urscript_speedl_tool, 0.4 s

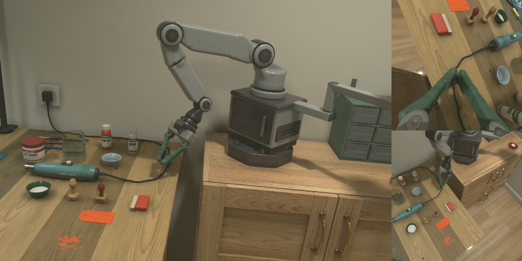R -60 531 1071, -51 77 -38, -76 -20 62, 2. Camera 601, 3 37 93, 100 -8 0

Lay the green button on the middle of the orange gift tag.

speedl(in_tool([0.115, -0.002, 0.072, -0.30, -0.12, -0.56]), a=5)
rq_move(255)
